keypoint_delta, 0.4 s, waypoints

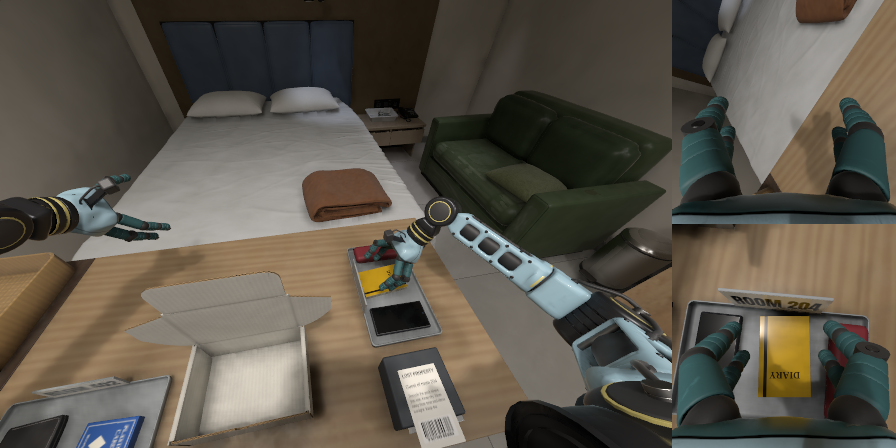R 120 516 343, -55 82 -15, -27 0 96, 85, tips 19 -52 131, 19 49 132, -19 49 132, -19 -49 132. L -435 322 375, 4 58 81, 58 65 -49, 112, tips 19 66 131, 19 -66 131, -19 -66 131, -19 66 131. Base. Camera 1369, 0 70 71, 100 0 0

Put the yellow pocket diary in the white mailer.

R501548500500500495498500504t500498500i500503499m500503499r500497499 L500500500t500500500i500500500m500500500r500500500 B500500500
